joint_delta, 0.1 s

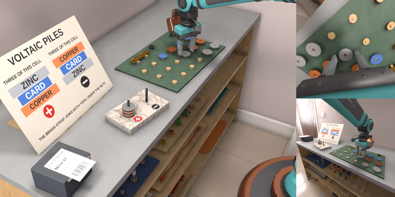R joints 0 9 104 0 67 8, 722 3 37, 0 0 -100, 14 99 0, 55. Camera -182 1039 775, 60 -54 -59, -67 -75 1

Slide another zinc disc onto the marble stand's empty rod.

R500501505500493500500
